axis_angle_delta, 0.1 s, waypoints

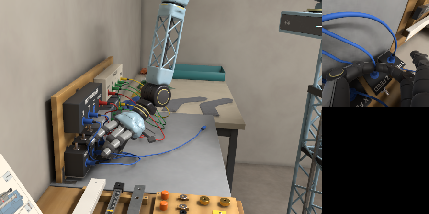R 866 134 41, 66 42 -63, 19 71 67, 0, tips 0 -13 156, 30 97 175, 0 9 158, -30 99 175. Base. Camera 880 1143 529, -18 -94 -30, -98 18 4

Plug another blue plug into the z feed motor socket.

position: 1.1 -0.4 0.1; rotation: -0.30 -0.71 -0.64 0.2; thumb: 0.0 2.1 -1.4; index: 0.0 -0.2 0.1; middle: 0.0 -3.4 -2.8; ring: 0.0 -0.2 0.1
base: 0.0 0.0 0.0
